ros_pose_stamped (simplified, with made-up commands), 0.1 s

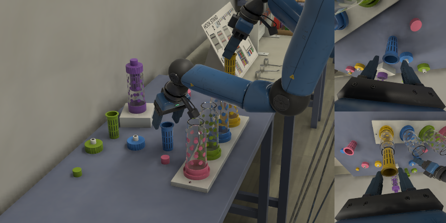R 425 -150 271, 46 9 -89, -19 98 0, 44. L 564 57 99, 38 -28 -88, 59 81 0, 62. Base. Camera 2 1284 793, 37 -82 -44, -92 -39 -4
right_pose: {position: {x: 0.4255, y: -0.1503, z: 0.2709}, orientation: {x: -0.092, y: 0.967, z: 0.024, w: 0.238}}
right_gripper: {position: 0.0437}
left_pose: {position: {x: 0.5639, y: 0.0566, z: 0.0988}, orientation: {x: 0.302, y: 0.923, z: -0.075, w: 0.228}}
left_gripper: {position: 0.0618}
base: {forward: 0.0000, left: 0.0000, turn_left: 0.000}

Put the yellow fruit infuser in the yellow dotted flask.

right_pose: {position: {x: 0.4257, y: -0.1503, z: 0.2406}, orientation: {x: -0.092, y: 0.967, z: 0.024, w: 0.238}}
right_gripper: {position: 0.0339}
left_pose: {position: {x: 0.5636, y: 0.0570, z: 0.0958}, orientation: {x: 0.302, y: 0.923, z: -0.075, w: 0.228}}
base: {forward: 0.0001, left: 0.0001, turn_left: 0.000}
